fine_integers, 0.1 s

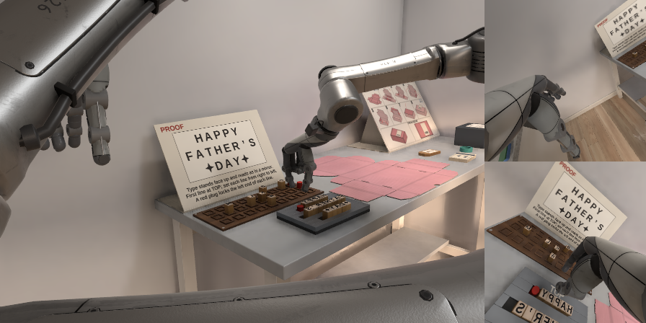R 715 -203 67, 3 0 -100, 100 -9 3, 13, tips 15 29 134, 17 69 135, 7 47 78, -11 44 70. L 585 336 280, 0 0 -100, -100 0 0, 104, tips 9 10 133, 25 -112 135, 6 -113 135, -11 -113 131. Base. Camera 142 495 364, 72 -65 -25, -68 -73 -5
71508,-20322,6687,22991,21094,269,1280,1502,2907,13420,1677,6944,13525,689,4670,7850,-1086,4363,7047,58456,33593,28003,22202,-22185,-4,10370,877,991,13309,2491,-11246,13485,647,-11257,13531,-1140,-11328,13127,0,0,0

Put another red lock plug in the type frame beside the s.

75045,-23858,6681,22929,21147,288,1023,1561,3156,13424,1667,6907,13521,689,4670,8050,-1084,4365,7042,58476,33549,27999,22203,-22186,-14,10370,877,991,13309,2491,-11246,13485,647,-11257,13531,-1140,-11328,13127,2,0,0
